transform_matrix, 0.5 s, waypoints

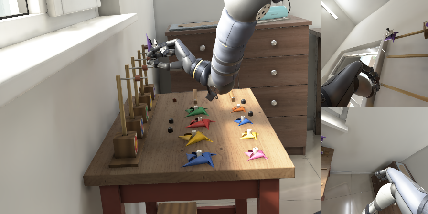R 545 -226 419, 0 0 -100, 100 0 0, 96, tips 15 -12 123, 21 106 124, 4 106 125, -13 107 122, -28 104 102. L 565 397 198, 81 59 0, -44 60 -67, 6, tips 15 -36 124, 24 -56 126, 6 -56 125, -10 -41 59, -22 -41 53. Base. Camera -214 1243 393, 64 -71 -29, -76 -65 -8
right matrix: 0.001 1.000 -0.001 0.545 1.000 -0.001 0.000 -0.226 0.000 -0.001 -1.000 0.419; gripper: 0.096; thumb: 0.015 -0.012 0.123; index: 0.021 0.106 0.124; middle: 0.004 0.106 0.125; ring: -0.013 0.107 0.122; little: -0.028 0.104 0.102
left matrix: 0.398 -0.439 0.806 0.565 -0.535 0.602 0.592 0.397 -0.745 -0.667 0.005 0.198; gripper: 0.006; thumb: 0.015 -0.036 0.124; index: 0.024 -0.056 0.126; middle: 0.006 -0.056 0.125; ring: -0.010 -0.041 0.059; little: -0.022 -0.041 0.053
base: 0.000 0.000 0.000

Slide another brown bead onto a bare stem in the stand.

left matrix: 0.397 -0.440 0.806 0.565 -0.535 0.602 0.592 0.397 -0.746 -0.666 0.004 0.198; gripper: 0.009; thumb: 0.015 -0.033 0.124; index: 0.024 -0.059 0.126; middle: 0.006 -0.059 0.126; ring: -0.010 -0.042 0.059; little: -0.021 -0.041 0.053
